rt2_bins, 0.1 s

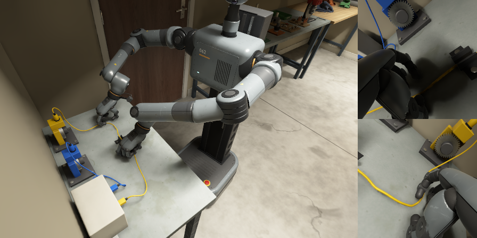R 513 -328 5, -1 -1 -100, 97 -23 0, 17, tips 17 23 108, 26 70 109, 6 44 75, -13 40 67. L 563 -95 2, 1 1 -100, -99 15 0, 16, tips 17 -24 107, 26 -69 109, 6 -44 75, -13 -41 67. Base. Camera 881 416 769, -57 -45 -69, -65 75 5

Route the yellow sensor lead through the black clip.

0 126 127 135 132 129 128 200 128 126 128 128 130 128 128 128 128 128 128 128 130 128 135 125 130 128 198 128 130 128 128 124 128 128 128 128 128 128 128 128 128 128
